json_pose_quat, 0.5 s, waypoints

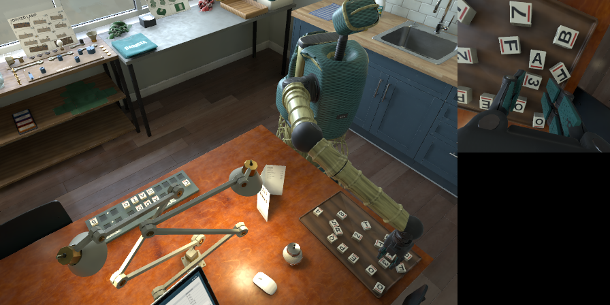R 890 -117 62, 0 0 -100, 92 38 0, 43. Base. Camera 1336 -860 1301, -69 15 -71, 24 97 -3
{"arm": {"position": [0.890, -0.117, 0.062], "rotation": [0.000, 0.555, 0.832, 0.000], "gripper": 0.043}, "base": [0.000, 0.000, 0.000]}

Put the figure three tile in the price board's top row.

{"arm": {"position": [0.887, -0.118, 0.034], "rotation": [0.000, 0.559, 0.829, 0.000]}}
